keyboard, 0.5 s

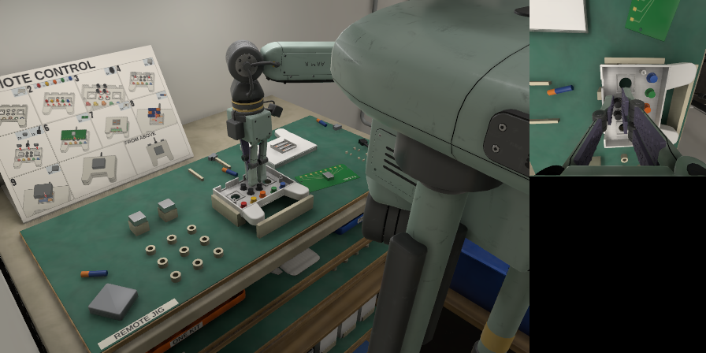R -31 488 786, 4 100 -5, 66 -7 -75, 12. Base. Camera 551, -1 53 85, 100 1 0

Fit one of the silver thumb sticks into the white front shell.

> a21 r44 s11 q8 z25
